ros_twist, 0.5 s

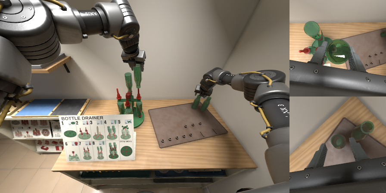R 704 -576 174, 39 -31 -87, -62 -79 0, 56. L 683 -55 460, 46 -20 -86, -39 -92 0, 50. Base. Head -9 40. Camera 134 -13 711, 75 -12 -65, -15 -99 0

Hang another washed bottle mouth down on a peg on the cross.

right_twist: {linear: {x: 0.026, y: -0.018, z: -0.052}, angular: {x: 0.00, y: 0.00, z: 0.00}}
right_gripper: {position: 0.056}
left_twist: {linear: {x: -0.002, y: 0.001, z: -0.085}, angular: {x: 0.00, y: 0.00, z: 0.00}}
left_gripper: {position: 0.040}
cmd_vel: {linear: {x: 0.000, y: 0.000}, angular: {z: 0.000}}
head: {pan: 0.00, tilt: 0.00}
